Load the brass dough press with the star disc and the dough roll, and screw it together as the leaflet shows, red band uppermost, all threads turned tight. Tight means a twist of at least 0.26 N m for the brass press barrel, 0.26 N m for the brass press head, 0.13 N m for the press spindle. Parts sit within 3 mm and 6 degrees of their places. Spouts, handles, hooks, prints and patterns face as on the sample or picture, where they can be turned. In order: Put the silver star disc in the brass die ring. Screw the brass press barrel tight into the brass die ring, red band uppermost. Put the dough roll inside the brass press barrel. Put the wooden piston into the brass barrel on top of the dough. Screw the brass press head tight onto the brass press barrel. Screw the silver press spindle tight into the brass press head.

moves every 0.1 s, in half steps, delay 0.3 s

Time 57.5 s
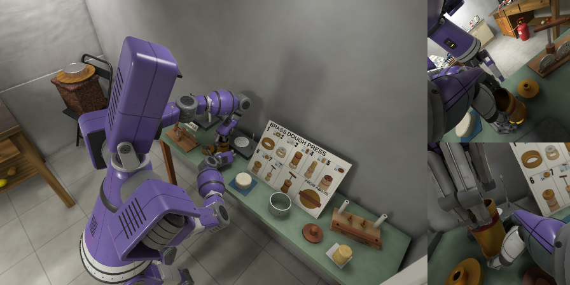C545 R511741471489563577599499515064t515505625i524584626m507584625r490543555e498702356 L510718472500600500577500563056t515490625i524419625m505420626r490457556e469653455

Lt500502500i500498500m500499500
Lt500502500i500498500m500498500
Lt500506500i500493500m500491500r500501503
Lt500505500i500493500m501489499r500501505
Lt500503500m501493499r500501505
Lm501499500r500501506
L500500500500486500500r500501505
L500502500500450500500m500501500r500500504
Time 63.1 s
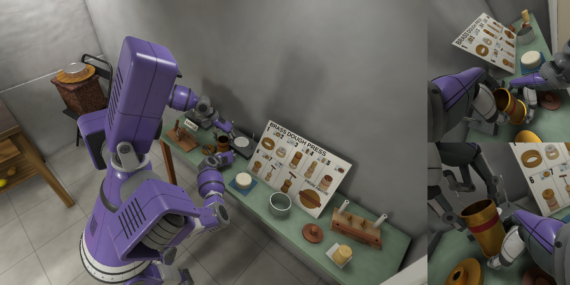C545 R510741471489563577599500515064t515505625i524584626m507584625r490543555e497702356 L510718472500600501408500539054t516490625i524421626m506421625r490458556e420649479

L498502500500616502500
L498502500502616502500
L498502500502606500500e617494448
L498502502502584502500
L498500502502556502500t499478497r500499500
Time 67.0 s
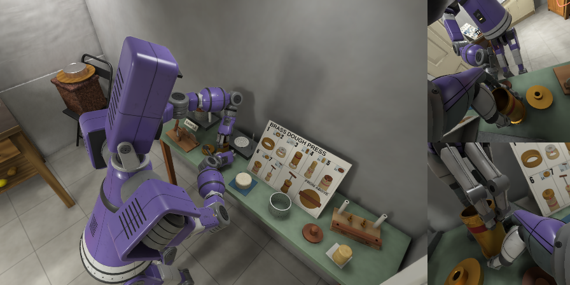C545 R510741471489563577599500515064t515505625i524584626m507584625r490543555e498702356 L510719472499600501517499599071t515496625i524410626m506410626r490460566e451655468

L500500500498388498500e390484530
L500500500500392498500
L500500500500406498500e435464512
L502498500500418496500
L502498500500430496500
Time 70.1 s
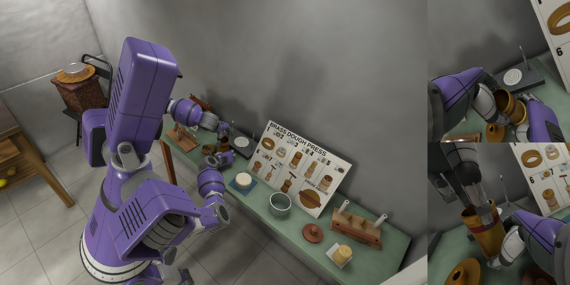C545 R511741471489563577599500515064t515505625i524584626m507584625r490543555e498702356 L510718473500600500447500415058t515493625i524420626m506420625r490460566e425659477

L500502498500508500500t501477497i499511498m500512497
L500502500500536500500t501479497r500500497
L500502500500564500500t501478497i499512498m500513497r500500497
L500502500500578500500e451476509
L500500500500570500500r500500497
L500500500500542498500
Lt500478497r500499497
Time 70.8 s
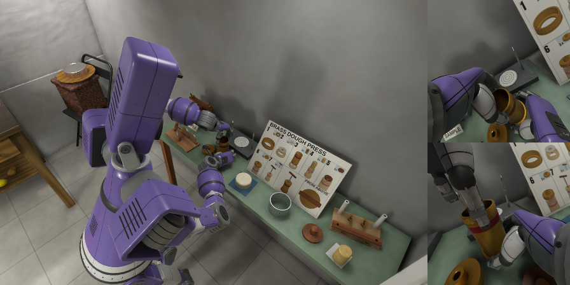C545 R510741471489563577599499515064t515505625i525584625m506584625r490543555e498702356 L510718473500600500424500435054t515490624i524421625m506421625r490460562e418657478

hold
hold
L500502498500530502500r500499498
L500502498500562502500
L498502500500580502500
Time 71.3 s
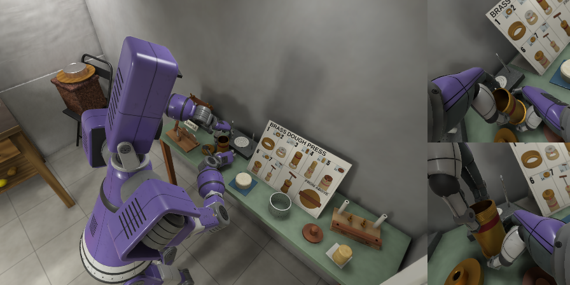C545 R511741471489563577599499515064t515505625i525584625m506584625r490543555e498702356 L510718473501600500410501456054t515490624i524421625m506421625r490459558e415655478

L498502500500576500500
L500500500500550498500
hold
hold
hold
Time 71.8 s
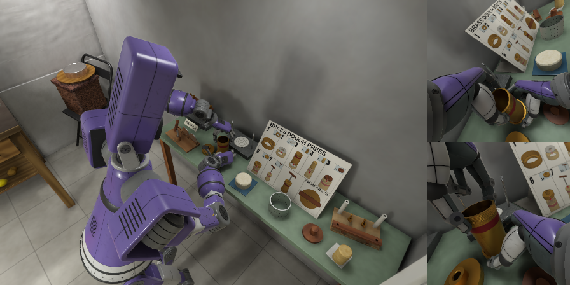C545 R511741471489563577599499515064t515505625i525584625m506584625r490543555e498702356 L510718472500600501400500507054t515490624i524421625m506421625r490458556e414653479

L498502502500530502500
L498502502500562502500
L500502500500578502500
L500502500500576500500
L498502498498552500500t496478497r500499499
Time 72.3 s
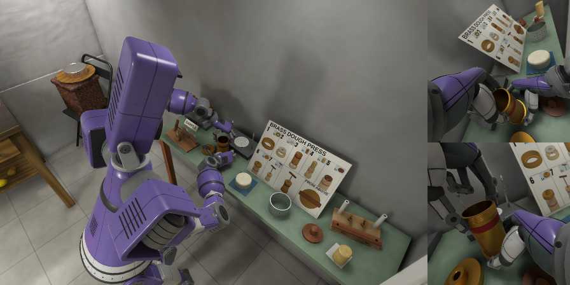C545 R510741471489563577599499515064t515505625i525584625m506584625r490543555e498702356 L510718473500600501403500522054t516490624i524421625m506421625r490458556e416653479

Le516500499
L498500498500506500500t493478497
hold
Lt492478496
L498502500500506500500t492475496i500514498m501513497
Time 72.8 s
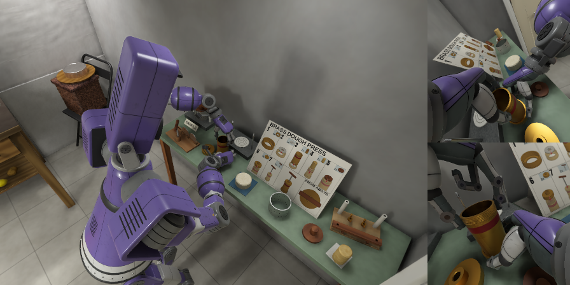C545 R511741471490563577599499514064t516505625i524584625m506584625r490543555e497702357 L510718473500600500420500561054t519490624i523421625m505422625r490457555e422655478

L498502500500528500500t493473495i500515498m501514496
L498500498500550500500t493472495m501515496
L500500498500542500500
Rt500540493m500483498 Lt489472495
hold
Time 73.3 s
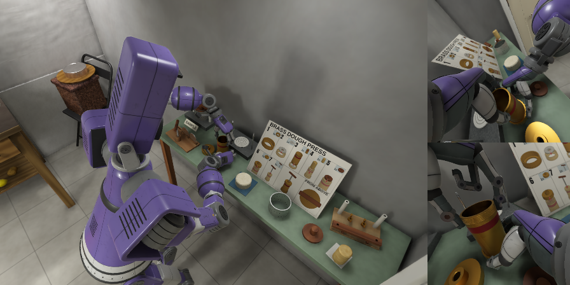C545 R511741471490563577599499514064t517505625i524584625m506584625r490543555e497702357 L510718472501600500428500569053t518490624i523421625m505422625r490457555e426657477

Lt487472494
Rt498531496i499486499m499488499
Rt499511500i500495500m500496500 Lt485472494
R500500498t500499500i500501500m500501500e518492497
R502498498t500499500e524488496
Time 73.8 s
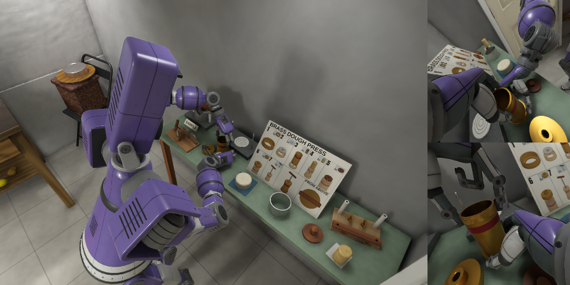C545 R511742471491563577599499513064t518504625i524583625m507583625r490543555e497703357 L510718473501600500436501577053t520490624i523420625m505423625r490457555e427657477

R500496498t499499500i500502500m500502500e522488497 L500500498500506500500
R500492496t499499500i500502500m500502500e518494493 L500500500
R499486490t499495500i500506500m500508500r500499502e515498487 Lt502472496i499511498
R501478482t498491500i500512500m500515500r500499505e519502479 Lt506472496
R502472476i500512500r500499505e520502475 Lt509472497
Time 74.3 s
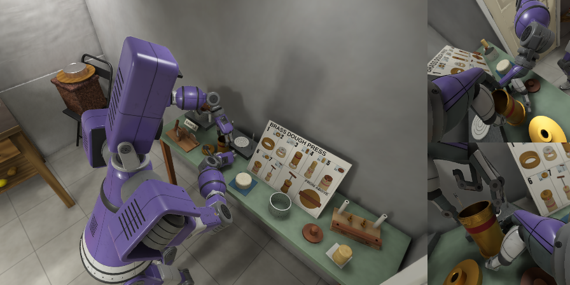C545 R511741470489563577599500514070t518501625i524588625m507586625r490543555e501701356 L510718472500600499438501578052t504490623i525424625m507421625r490457555e428657477

R503476478t498497499i500507500m500507500r500499505e518500477 Lt510472497
R503480484t499501500r500499505 Lt510471497
R501490492i500499500r500499505
Lt508470496i498510498
Rr500499502
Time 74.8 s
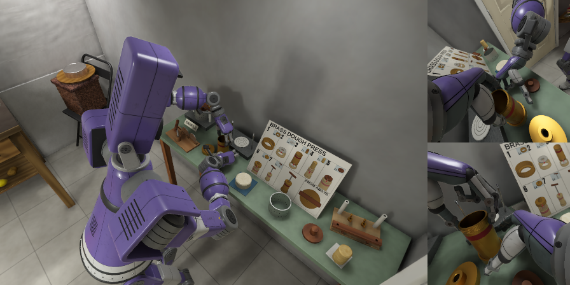C545 R511735465489563577599500515091t515494624i524600625m507600625r490541562e505701351 L510718472501600500438501579053t508491624i525424625m507422625r490457555e428657477

Lt509470495i498511498
hold
hold
hold
hold
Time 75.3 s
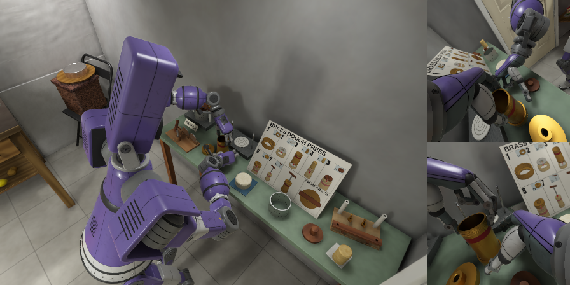C545 R512735465489563577599500515090t515494625i524599625m507600625r490540566e505701351 L510718473500600500438500579053t512491624i525423625m507423625r490457555e428657477

R504482494494500498500t500504500i500494500m499495500 Lt503483499i499506499m499508498
R513466485488500497500t500510500 L502498498t500498500i500501500m500501500
R533456462484500497500i500494500m500495500 Lt500501500i500499500m500499500
R554462436484500499500t500503499i500496500m500495500e555478452 L502494498t499501500i500498500m501498500
R569470417484500499500i500498500m500499500e564474434 L500486500t499500500i500497500m500497500
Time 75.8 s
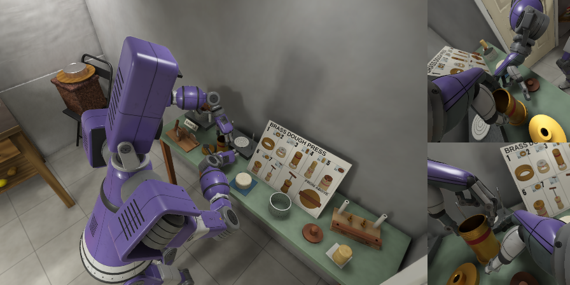C545 R512731464489566574599499515081t515499625i524594625m506596625r490540566e507700350 L510718473500600500438500579055t513493624i525423625m506422625r490457555e428657477

R570476413486500497500t500508500i500493500m500494500r500500499e559472430 L500476500t500501500i500497500m500497500
R574482411484500497500t500502500i500499500m500498500r501500500e553472424 L500464500t501504500i500490500m500491500r500501503
R572484413484500497500m500498500r501500500e547470427 L494456500t502508500i499488500m500489500r500501505
R574484413484500499500r500500501e543464425 L461462511t502505500r500501506
R572486413484500499500t500498500r499500500e537462425 L423478523t501500500r500501505
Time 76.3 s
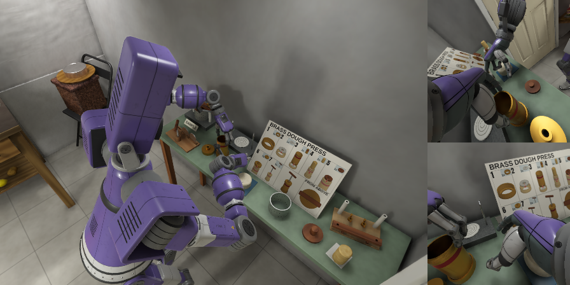C545 R528724444491576565599499515067t515507624i524587625m506590625r490540566e521694335 L510714472500600500438501579064t513496624i525418625m507418625r490457556e427655477

R570486415484500497500e531460428 L404484531t501497500r500501505
R572488413484500497500e527458426 L400486529r500501504
R570488415486500499500e523458430 L406484526500500502500r500501503
R574488413484500497500e519456431 L412486526
R574490411484500497500e514456433 L429490521t500499500
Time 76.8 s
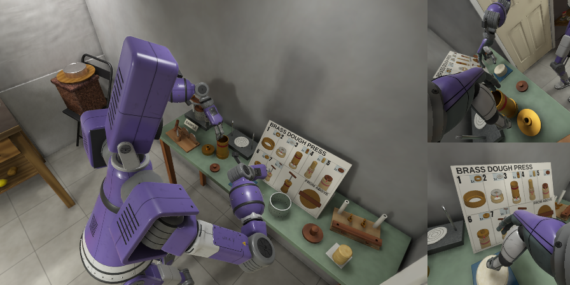C545 R547721421492584553599500515071t515504624i524590625m506590625r490540566e530684316 L492707478501600500438501579075t515499624i524408625m507409625r490459564e410651479

R574488413484500497500e508454435 L455492513
R572490411484500499500e504456440 L478496505
R574490411484500499500e502458444
R574492411484500497500e500460448
R572492413484500497500e497462456
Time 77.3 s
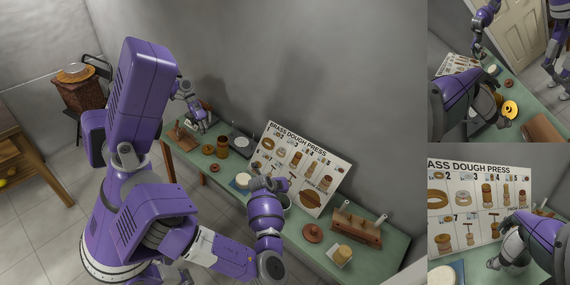C545 R566718398494591541599500515071t515504624i524590625m506590625r490540566e533673299 L477704482500600500438500579075t515498624i524408625m507409625r490460566e397648478

R572490415486500497500
R572490413486500497500
R572494413484500499500
R574492413484500497500
R574492413484500497500
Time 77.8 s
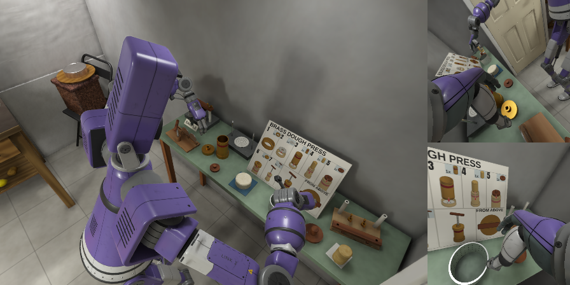C545 R584716375496596529599500515071t515504624i524590625m506590625r490540566e532664288 L477704482500600500438500579075t515498624i524408625m507409625r490460566e397648478

R572494413484500497500
R572494411484502497500e501480492
R572498413484502497500e504482498
R570504415484500497500
R565512421484500497500
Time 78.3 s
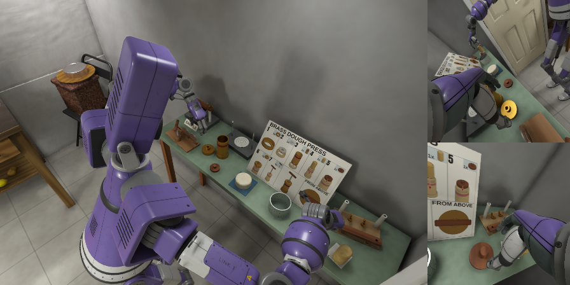C545 R603715352498599515599500515071t515504624i524590625m506590625r490540566e531658283 L477704482500600500438500579075t515498624i524408625m507409625r490460566e397648478

R543520449486500497500
R524524474486500497500
R507518491
R502508498496500498500
hold
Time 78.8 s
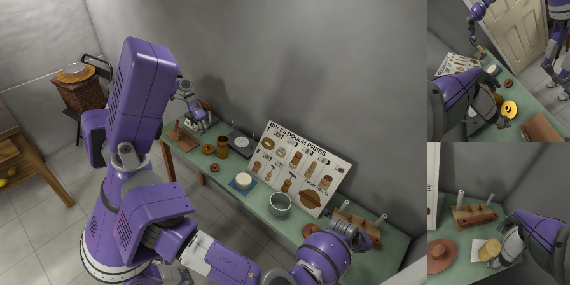C545 R617718335500600502599500515071t515504624i524590625m506590625r490540566e533658286 L477704482500600500438500579075t515498624i524408625m507409625r490460566e397648478

hold
R498504502
R500510502
R500518502
R500524502
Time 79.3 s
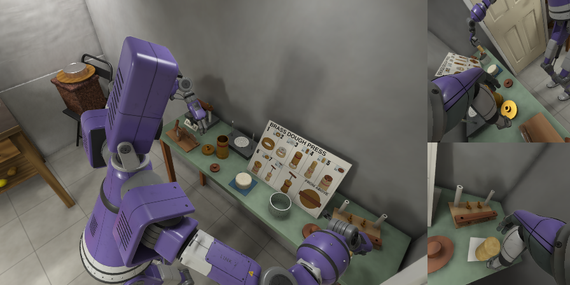C545 R617719335500600500599500515071t515504624i524590625m506590625r490540566e533659286 L477704482500600500438500579075t515498624i524408625m507409625r490460566e397648478

R500528502
R500528502
R500524500
R500516500
hold
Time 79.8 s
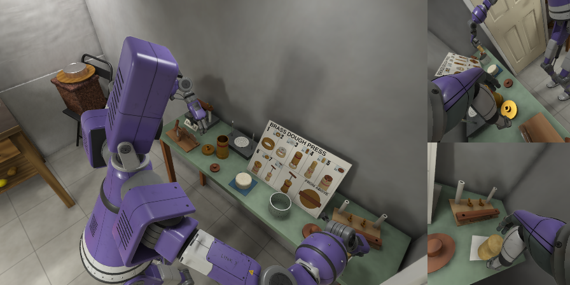C545 R617725335500600500599500515071t515504624i524590625m506590625r490540566e533661288 L477704482500600500438500579075t515498624i524408625m507409625r490460566e397648478

hold
hold
Rt500506500i500494500m500495500
hold
Ri500494500m500495500
Rt500505500i500494500m500495500
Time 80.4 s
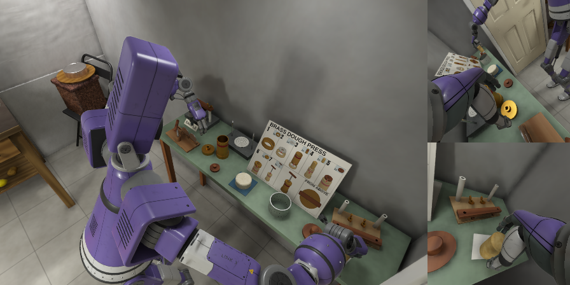C545 R617727335500600500599500515069t515505624i524588625m506589625r490540566e533662288 L477704482500600500438500579075t515498624i524408625m507409625r490460566e397648478

Rt500505500i500495500m500495500
Ri500495500m500495500
Rt500504500i500495500m500495500
Rt500504500i500495500m500495500
Rt500504500i500495500m500495500
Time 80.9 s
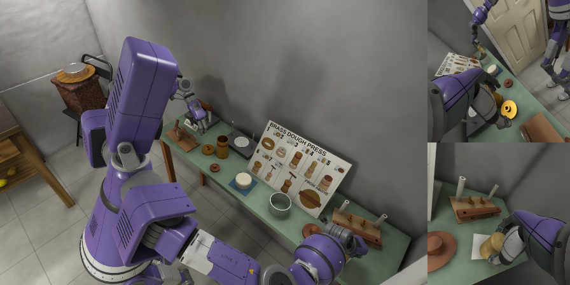C545 R617727335500600500599500515052t515513624i524579625m506581625r490540566e533662288 L477704482500600500438500579075t515498624i524408625m507409625r490460566e397648478

Rt500504500i500501500m500495500
Rt500504500m500495500
Rt500501500i500499500m500499500
Rt500505499i499495500m500498499r500500498
Rr500500497
R500498500t500506499m500496499
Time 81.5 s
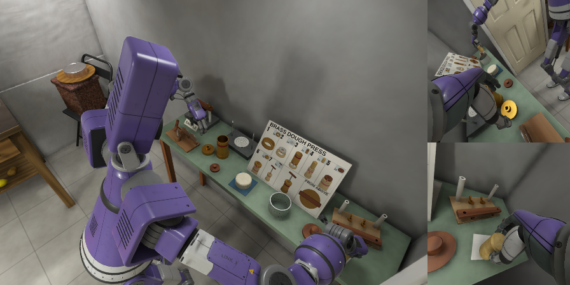C545 R617727335500600500599500515044t515517625i524577625m506575626r490540566e533662288 L477704482500600500438500579075t515498624i524408625m507409625r490460566e397648478

R500490500r500500497
R500478500r500500497
R500466500
R500464500i500497499r500501498
R500470500
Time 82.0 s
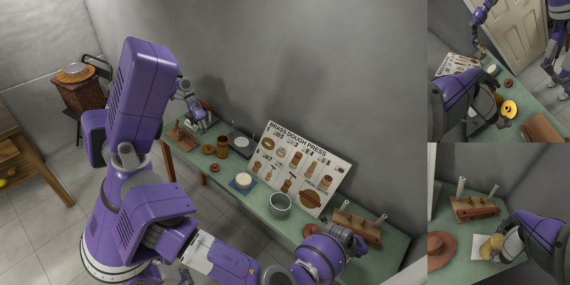C545 R617726335500600500599500515041t515518624i523574626m506574625r490540562e533661288 L477704482500600500438500579075t515498624i524408625m507409625r490460566e397648478

R500480502
hold
R500496500
hold
hold
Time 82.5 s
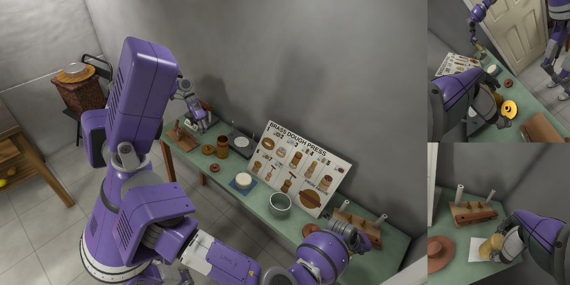C545 R617720335500600500599500515040t515518624i523573625m506573625r490541560e533659287 L477704482500600500438500579075t515498624i524408625m507409625r490460566e397648478

R494482504498496500500
R487464515498490500500
R471454540500486500500
R450458564500486500500e502484494
R435466583500486500500e504488502
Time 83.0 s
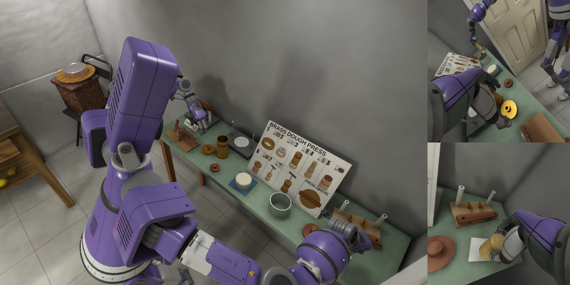C545 R616716337500600500598500518039t515519624i523573625m506573625r490541560e533658286 L477704482500600500438500579075t515498624i524408625m507409625r490460566e397648478

R432472587500488502500e507494510
R432476589500488502500e509500517
R432478589500486502500e512504525
R430480589500486500500e512504529
R430480589500488500500
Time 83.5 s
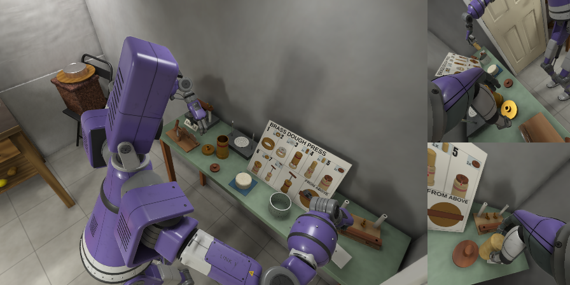C545 R601708356500600500596500529039t515519624i524573625m506573625r490541560e534656287 L477704482500600500438500579075t515498624i524408625m507409625r490460566e397648478

R430482589500488500500
R430482589500486502500
R432484587500486502500
R432484589500486502500e516504557
R432482589500486500500e514502563
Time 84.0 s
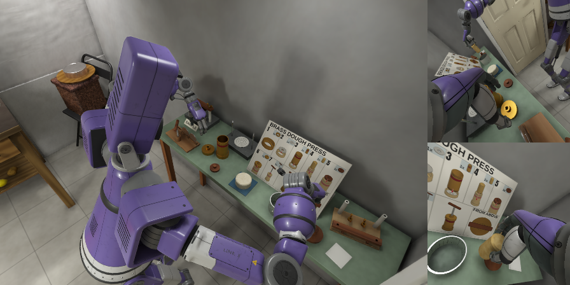C545 R583704379500600499592500540039t515519624i524573625m506573625r490541560e537658296 L477704482500600500438500579075t515498624i524408625m507409625r490460566e397648478

R430482589500486500500e513502569
R432484587502488500500e509504572
R432486587502488500500e505504576
R432486587500488500500e501502580
R432484587500486500500e498498584
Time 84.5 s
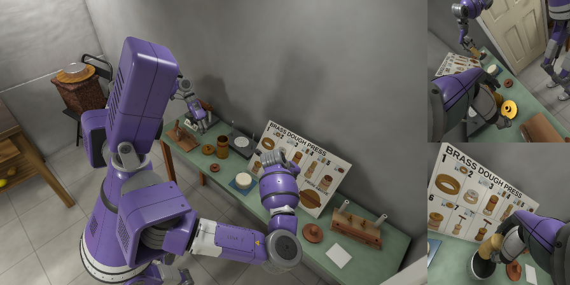C545 R566700401500600500586500551039t515519624i524573625m506573625r490541560e541660313 L477704482500600500438500579075t515498624i524408625m507409625r490460566e397648478

R432486587500486500500e494498585
R432486589500488500500e488496587
R430486589500488500500e484496589
R430484589502486500500e478494588
R430486589500486500500t500505500m500497499r500501499e472492588
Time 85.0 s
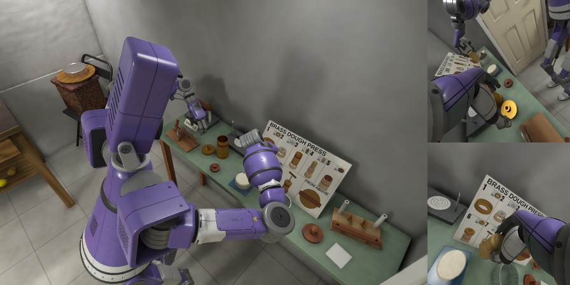C545 R548697424500600500580500560039t515519624i524573625m506573625r490541560e540660335 L477704482500600500438500579075t515498624i524408625m507409625r490460566e397648478

R430484589502488500500i500498500e466488587
R430488589500488500500e462488587
R430490589500486500500t500505499i500497500m500496499e456488585
R430490589500486500500e449488582
R430490587502486500500e447474578
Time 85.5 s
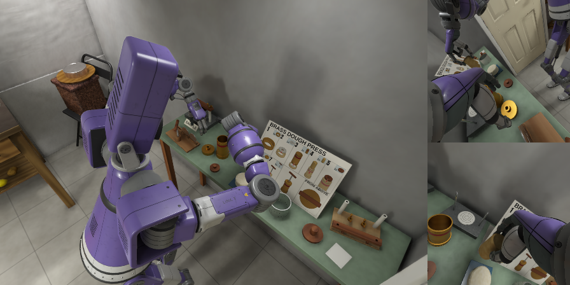C545 R530694447500600500573500569038t515520625i524573625m506573625r490542559e532657358 L477704482500600500438500579075t515498624i524408625m507409625r490460566e397648478

R432498585502486500500e447456572
R439504578502488500500e448446564
R457512553502488500500e463462543
R478520528502488500500e483488519
R497514508e498500504
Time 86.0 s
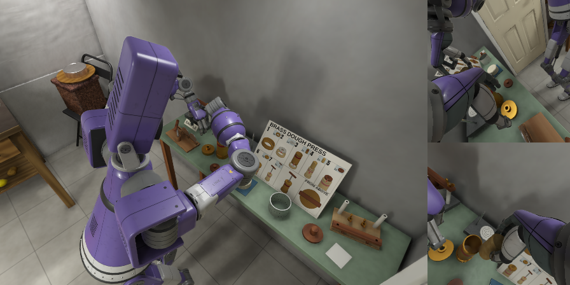C545 R513693469500600499564501577037t515520624i524572625m506572625r490542559e518649377 L477704482500600500438500579075t515498624i524408625m507409625r490460566e397647478

hold
R500498500
hold
hold
R498502500
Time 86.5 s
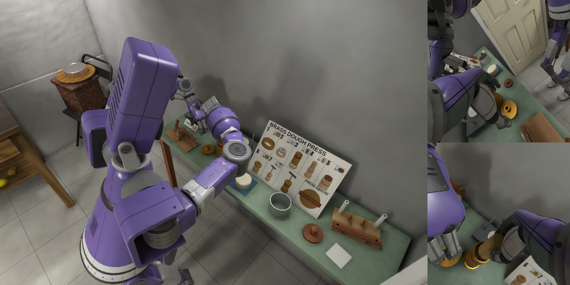C545 R510696473500600500560500580037t515520624i524572625m506572625r490542559e516648380 L477704482500600500438500579075t515498624i524408625m507409625r490460566e397648478

R494506502500500502500
R494510502
R496512502
R500522500
R500532500
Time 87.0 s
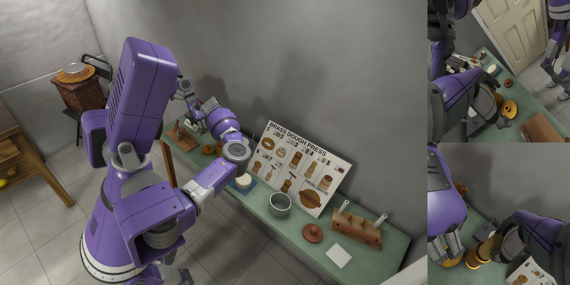C545 R509698473499600500560500580037t515520624i524572625m506572625r490542559e516649380 L477704482500600500438500579075t515498624i524408625m507409625r490460566e397648478

R500538498
R500538500
R500538500
R500536500
R500528498
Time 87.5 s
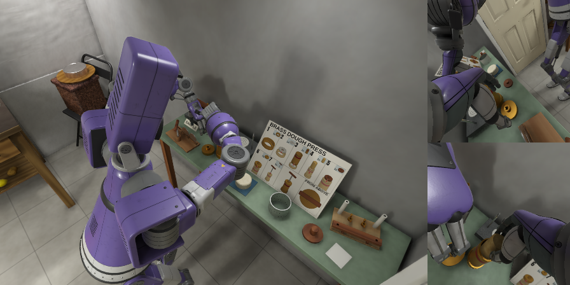C545 R509706473499600500560500580037t515520624i524572625m506572625r490542559e515653380 L477704482500600500438500579075t515498624i524408625m507409625r490460566e397648478

R500518498
R500506500
hold
hold
hold
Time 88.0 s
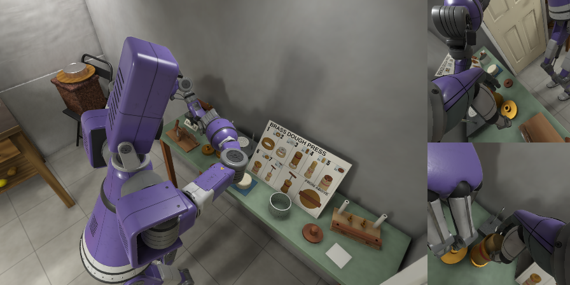C545 R509712473499600500560500580037t515520624i524572625m506572625r490542559e514657380 L477704482500600500438500579075t515498624i524408625m507409625r490460566e397648478

Rt500503500i500499500m500499500
Rt500499500i500501500m500499500
R500496500m500501500
R500494500t500498500i500502500m500502500
R500488498t500496500i500505500m500506500r500499502
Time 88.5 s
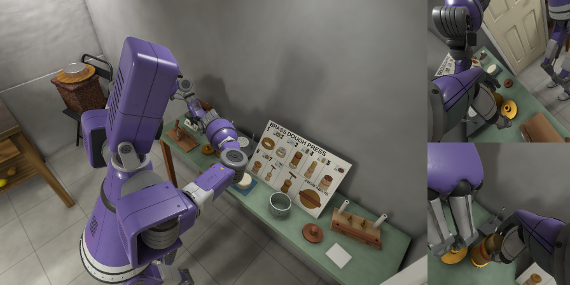C545 R509713473499600500560500580038t515519624i524572625m506572625r490542559e514657380 L477704482500600500438500579075t515498624i524408625m507409625r490460566e397648478

R498482498t500490500i500511500m500511500r500499504
R498474496t500486500i500515500m500515500r500499505e506480500
R496470494t500486500i500514500m500514500r500499505
R498478494t500491500i500509500
hold
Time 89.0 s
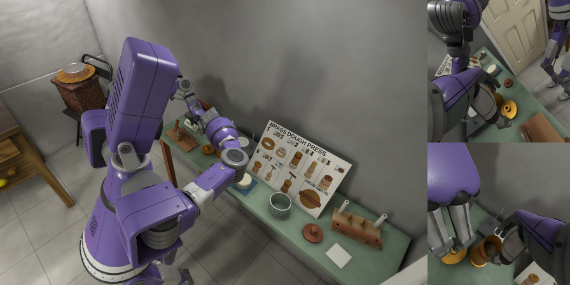C545 R508709473499600500560500580058t515510624i524583625m506583625r490541562e515655380 L477704482500600500438500579075t515498624i524408625m507409625r490460566e397648478

hold
hold
R500500500500460500500
R500502502500428500500
R511506511500442500500
R516510527500474500500
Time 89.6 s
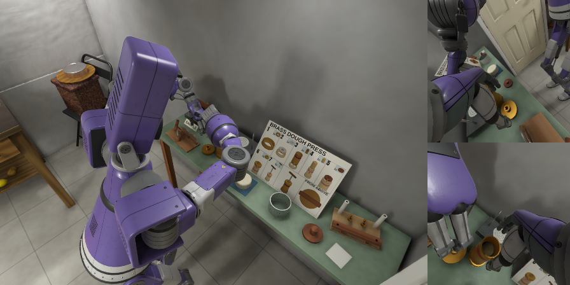C545 R508706472499600500558500581076t515501624i524592626m506592625r490540566e517653378 L477704482500600500438500579075t515498624i524408625m507409625r490460566e397648478

R523520545
R530528554
R527540544
R518546529
R509550513
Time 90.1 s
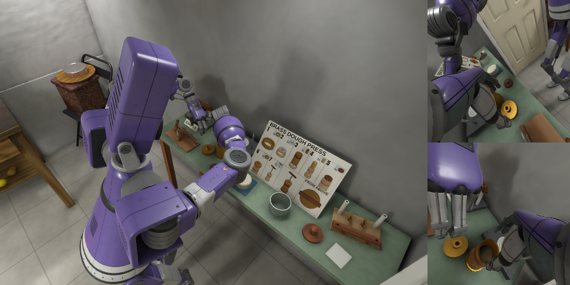C545 R512709478499600499528501596076t515501624i524592626m506592625r490540566e511655382 L477704482500600500438500579075t515498624i524408625m507409625r490460566e397648478

R504542506
R502530502
R500518500
R494506500
R490506501
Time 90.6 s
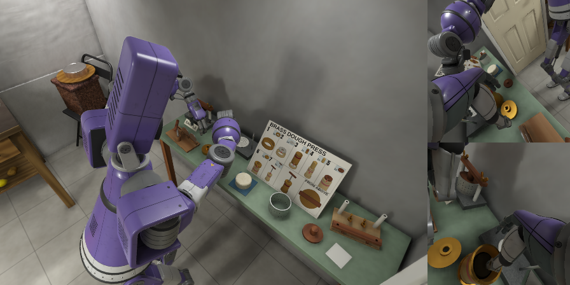C545 R515720484499600499528501596076t515501624i524592626m506592625r490540566e502660387 L477704482500600500438500579075t515498624i524408625m507409625r490460566e397648478

R488504503t501501500
R486502503
R486500503
R486500503
R492496503t501501500
